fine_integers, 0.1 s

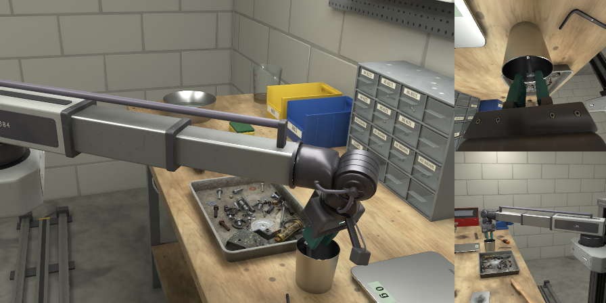R 650 -417 106, -7 41 -91, -98 -17 0, 20. Base. Camera 233 -1078 621, 30 86 -41, 95 -32 2
65048,-41726,10627,-21639,18169,4769,2031,0,0,0

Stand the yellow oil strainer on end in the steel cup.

65035,-41723,11938,-21647,18175,4756,2031,0,0,0
